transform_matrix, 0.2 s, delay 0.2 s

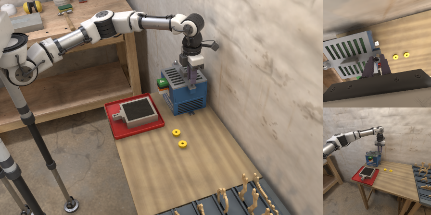R 866 -36 184, 0 0 -100, 20 -98 0, 19. Base. Camera 653 -978 865, 7 76 -65, 99 -14 -6
matrix: 0.981 0.195 -0.005 0.866 0.195 -0.981 -0.002 -0.036 -0.005 0.001 -1.000 0.184; gripper: 0.019
base: 0.000 0.000 0.000

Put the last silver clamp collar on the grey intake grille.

matrix: 0.981 0.195 -0.004 0.866 0.195 -0.981 -0.001 -0.039 -0.004 0.000 -1.000 0.182; gripper: 0.009
